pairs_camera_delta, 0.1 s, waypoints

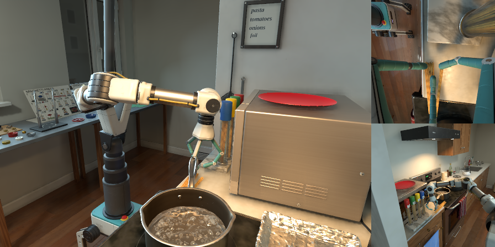R 51 190 930, -11 95 29, 59 29 -75, 30, tips 0 -21 168, 19 11 168, -19 11 167. Base. Camera 1384, 2 -96 -29

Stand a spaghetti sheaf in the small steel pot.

position x=+17 y=+16 z=-2 rotation rx=+0.0 ry=-4.5 rz=-2.5 grip=-7 thumb thumb_x=+0 thumb_y=+3 thumb_z=+0 index index_x=-2 index_y=-1 index_z=+0 middle middle_x=+3 middle_y=-1 middle_z=+0 | base forward=+0 left=+0 turn_left=+0.0
